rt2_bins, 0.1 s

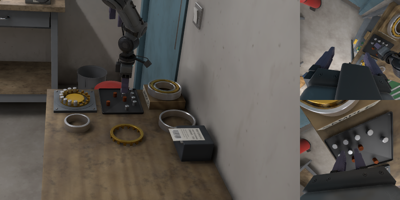R 429 -252 897, 0 0 -100, -44 -90 0, 28. L 463 -30 1123, 0 0 -100, 0 -100 0, 94. Base. Camera -242 -1711 1726, 42 77 -48, 90 -43 10

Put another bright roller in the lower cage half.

0 128 128 127 128 128 128 179 128 128 128 128 128 128 0 128 128 128
